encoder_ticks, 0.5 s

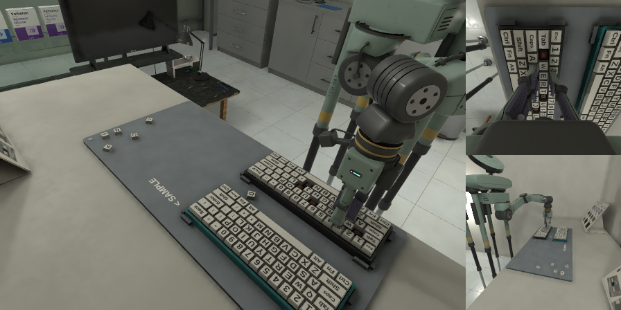R joints -96 107 81 122 -110 -89 -125, 559 210 55, 0 0 -100, 99 14 0, 21. Torso joints 618. Camera 949 334 440, -51 -59 -62, -79 60 8
953,3270,2967,3438,802,1041,625,21,618

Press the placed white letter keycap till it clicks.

953,3273,2960,3435,796,1036,626,0,618
